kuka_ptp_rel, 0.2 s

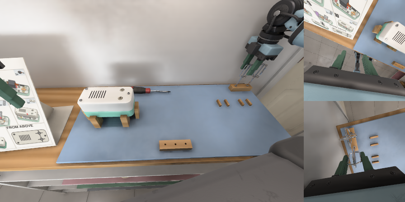R joints 140 66 -110 73 -82 95 -73, 521 -549 133, 0 0 -100, -98 21 0, 37. L joints 153 52 -103 110 -64 98 57, 439 259 230, 0 0 -100, 0 -100 0, 50. Torso joints 405. Base. Head -15 48. Camera 190 -20 428, 65 -17 -74, -26 -97 0

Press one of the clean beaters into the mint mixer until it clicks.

R: GRIP(26.2)
